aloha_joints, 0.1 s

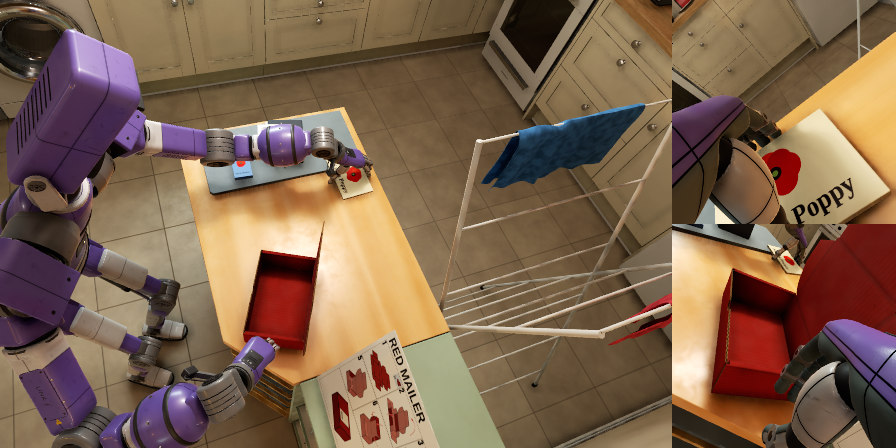R joints 56 41 -15 106 78 -88 -32, 478 -182 920, -3 8 -100, 42 91 6, 31, tips 15 24 124, 21 70 125, 4 70 125, -12 71 122. L joints 67 30 -6 58 14 -63 17, 645 454 814, -1 5 -100, -90 -44 -2, 96, tips 15 17 121, 21 -111 122, 4 -111 123, -13 -111 119. Torso joints 417. Base. Camera 580 -431 1986, 3 51 -86, 99 12 11
[1.170, 0.517, -0.104, 1.017, 0.237, -1.101, 0.288, 1.00, 0.015, 0.017, 0.121, 0.021, -0.111, 0.122, 0.004, -0.111, 0.123, -0.013, -0.111, 0.119, 0.978, 0.714, -0.267, 1.858, 1.365, -1.531, -0.558, 0.32, 0.015, 0.024, 0.124, 0.021, 0.070, 0.125, 0.004, 0.070, 0.125, -0.012, 0.071, 0.122, 0.417, 0.000, 0.000, 0.000]

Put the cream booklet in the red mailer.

[1.169, 0.517, -0.104, 1.018, 0.236, -1.100, 0.289, 1.00, 0.015, 0.016, 0.122, 0.021, -0.108, 0.123, 0.004, -0.109, 0.124, -0.013, -0.110, 0.120, 0.978, 0.714, -0.267, 1.858, 1.365, -1.531, -0.558, 0.32, 0.015, 0.024, 0.124, 0.021, 0.070, 0.125, 0.004, 0.070, 0.125, -0.012, 0.072, 0.122, 0.417, 0.000, 0.000, 0.000]
